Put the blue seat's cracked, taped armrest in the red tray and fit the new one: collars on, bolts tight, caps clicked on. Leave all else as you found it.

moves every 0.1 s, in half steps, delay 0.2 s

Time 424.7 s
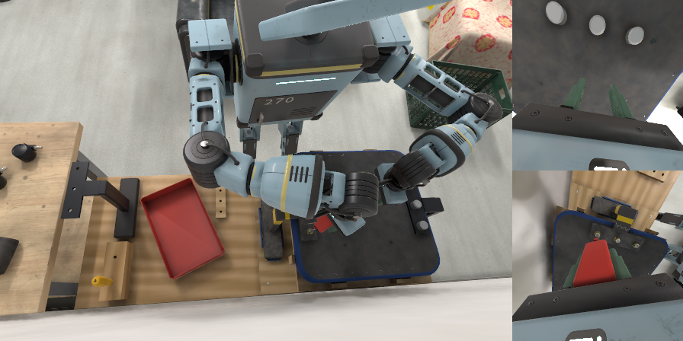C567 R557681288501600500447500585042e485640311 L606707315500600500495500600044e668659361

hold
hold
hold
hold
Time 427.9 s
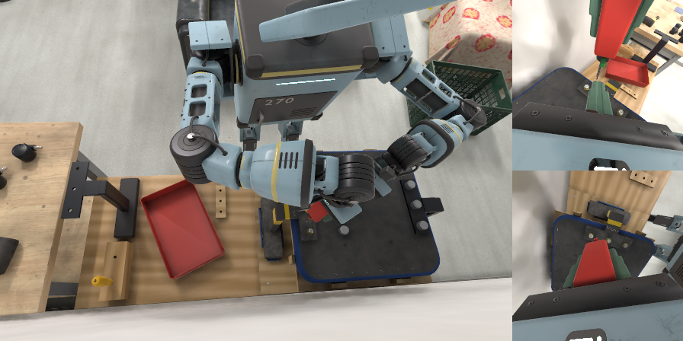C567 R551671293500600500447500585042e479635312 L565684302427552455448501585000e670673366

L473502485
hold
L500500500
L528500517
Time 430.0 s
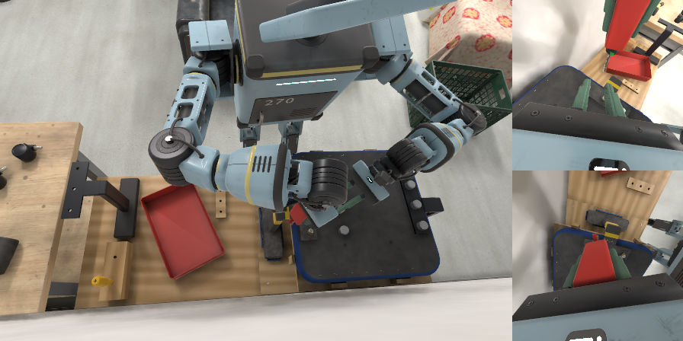C567 R537675291501600500451501587042e465638313 L565685301432562461453504588033e667670361

R401530489501510503500e418522528 L504516495512512470500
R401526489500508500500e418518535 L502512494510512469500
R401526489500508500500 L501514496510514469500
R401528489502510501500 L500516496509514471500
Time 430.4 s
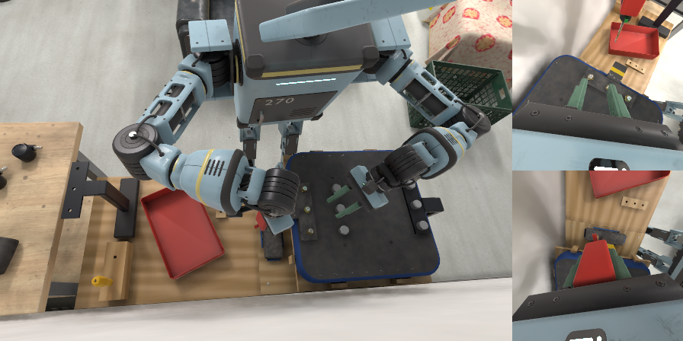C567 R516682289500600500457500590042e446643318 L566688300445579473463506593037e661663353

R403524490500510500500 L497520490509512471500
R403526490500508500500 L493530484510512469500
R401526489500508500500 L486538480510514469500
R401526489500510500500 L480544479510514469500
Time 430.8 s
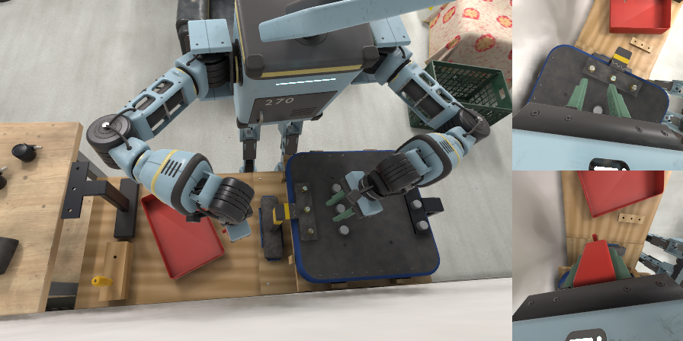C567 R494688287501600500464500593042e429648326 L566692298461591484474507596037e652658346

R401526489499510502500e451508550 L478550481509512471500
R401526489499510502500e458506546 L476552480507512471500
R404524488500510500500e464510544 L476550480508512469500
R401526489500508500500e466512545 L477548482509512471500
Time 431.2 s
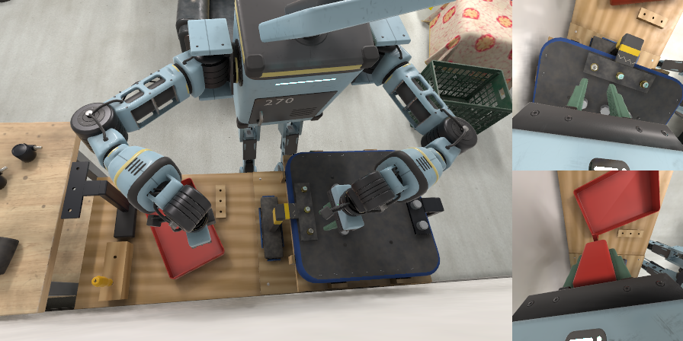C567 R472694284500600500470500595042e417651337 L562701294481598494486503599037e638657337

R401528489500508500500e471510540 L485546488505508482500
R401528489500510500500e475508537 L495544496
R406524489499510502500 L502540501
R403526490499508502500 L504542501499500502463
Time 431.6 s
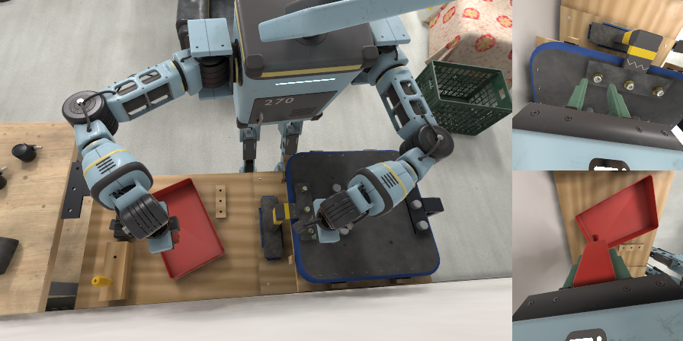C567 R450701282501600500477500597042e410654347 L557712290500600501494500600037e622658332

R401524489499508502500 L501522498
R401526489500510500500
R401528489500510500500
R402526488497510501500
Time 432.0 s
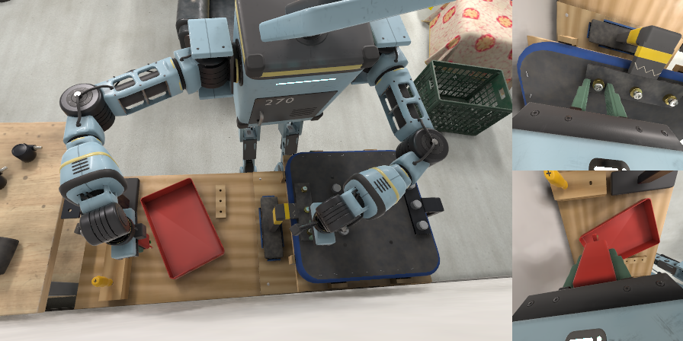C567 R429706279500600500483500599042e406655353 L558720290500600500495500600021e622662332

R403528490499510502500
R406534489500508500500 L500496500
R422548491500506500500 L500484500
R441556492499506502500e508508484 L499468502
